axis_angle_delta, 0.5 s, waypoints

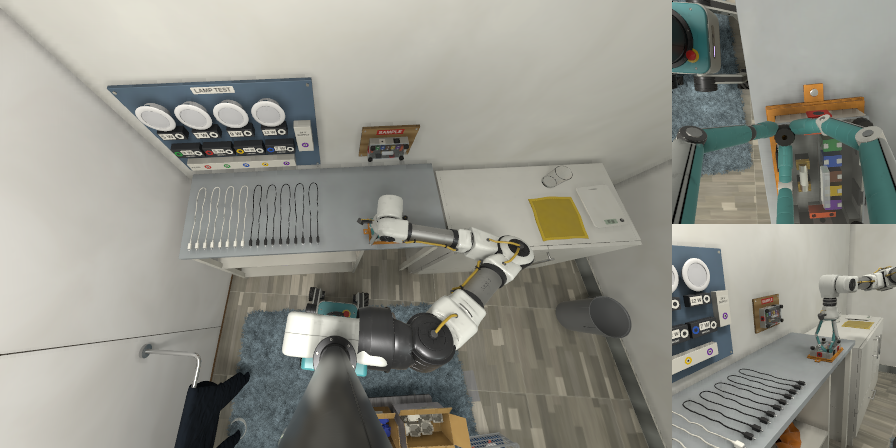R 424 -131 53, -1 0 -100, 89 -45 -1, 15, tips 0 -13 198, 13 6 198, -12 9 198. Base. Camera 106 6 1042, 34 4 -94, 10 -99 0

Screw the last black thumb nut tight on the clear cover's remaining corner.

position: 0.1 0.0 0.0; rotation: 0.03 0.00 -1.00 7.3; gripper: 1.4; thumb: 0.1 2.0 -0.7; index: -3.1 -0.8 -1.3; middle: 2.2 -2.0 -1.1
